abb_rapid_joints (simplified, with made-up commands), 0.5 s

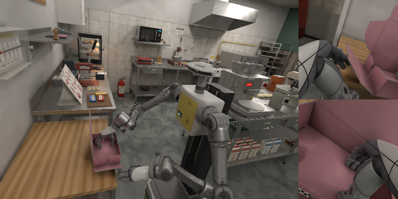R joints 44 25 -52 104 18 -89 64, 657 -57 18, 0 0 -100, 100 2 0, 58, tips 12 12 133, 25 87 135, 7 86 135, -12 89 131. L joints -2 32 -16 129 20 -44 73, 564 204 63, 37 -75 -54, -93 -34 -16, 63, tips 12 -11 134, 24 -91 135, 7 -91 136, -11 -91 131. Torso joints 648. Base. Camera 731 831 785, -33 -85 -40, -94 31 13
T_ROB_R: MoveAbsJ [43.7,25.3,-51.6,104.5,17.6,-89.4,64.0], v10, fine, tool0;
T_ROB_R: g_MoveTo 58.3;
T_ROB_R: Set_thumb [12.3,12.1,133.3];
T_ROB_R: Set_index [24.8,86.9,134.9];
T_ROB_R: Set_middle [6.5,86.4,134.6];
T_ROB_R: Set_ring [-11.6,89.3,131.4];
T_ROB_L: MoveAbsJ [-2.3,31.7,-16.4,129.3,20.4,-43.7,72.6], v10, fine, tool0;
T_ROB_L: g_MoveTo 63.2;
T_ROB_L: Set_thumb [12.1,-11.2,134.3];
T_ROB_L: Set_index [24.4,-90.7,135.3];
T_ROB_L: Set_middle [6.5,-90.7,135.7];
T_ROB_L: Set_ring [-11.4,-91.0,131.1];
Set_torso [647.8];
Set_base [0.0,0.0,0.0];

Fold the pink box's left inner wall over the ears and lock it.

T_ROB_R: MoveAbsJ [43.1,25.2,-52.1,103.7,17.3,-88.7,64.2], v20, fine, tool0;
T_ROB_R: g_MoveTo 58.2;
T_ROB_R: Set_thumb [12.5,14.1,133.6];
T_ROB_R: Set_index [24.6,88.3,135.1];
T_ROB_R: Set_middle [6.4,87.7,134.8];
T_ROB_R: Set_ring [-11.6,89.5,131.4];
T_ROB_L: MoveAbsJ [1.2,23.3,-23.5,127.8,6.4,-37.6,62.6], v200, fine, tool0;
T_ROB_L: g_MoveTo 65.9;
T_ROB_L: Set_thumb [12.2,-10.7,134.3];
T_ROB_L: Set_index [25.4,-92.8,136.3];
T_ROB_L: Set_middle [6.5,-91.2,135.7];
T_ROB_L: Set_ring [-11.4,-91.4,131.1];
Set_base [0.0,0.1,0.0];
